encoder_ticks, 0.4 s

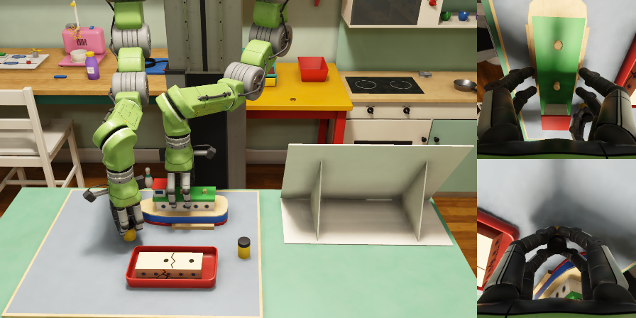R joints -6 2 43 54 137 123 -69, 539 -152 823, 0 -1 -100, -85 -53 0, 0, tips 19 -7 145, 18 9 145, -18 8 145, -18 -7 145. L joints -31 -9 56 58 131 133 -17, 447 -25 862, 0 0 -100, 100 1 0, 68, tips 19 42 146, 18 -42 146, -18 -42 146, -18 42 146. Torso joints 736. Base. Camera 1451 144 1585, -85 -2 -52, -2 100 0
1980,2070,2542,2662,3607,3446,1268,0,19,-7,145,18,9,145,-18,8,145,-18,-7,145,1690,1948,2688,2705,3539,3557,1860,68,19,42,146,18,-42,146,-18,-42,146,-18,42,146,736,0,0,2048

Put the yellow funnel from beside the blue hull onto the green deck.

1979,2050,2611,2659,3561,3520,1177,0,18,5,139,18,-8,137,-18,-9,136,-18,12,135,1689,1944,2706,2702,3526,3576,1848,68,19,42,146,18,-42,146,-18,-42,146,-18,43,147,736,0,0,2048
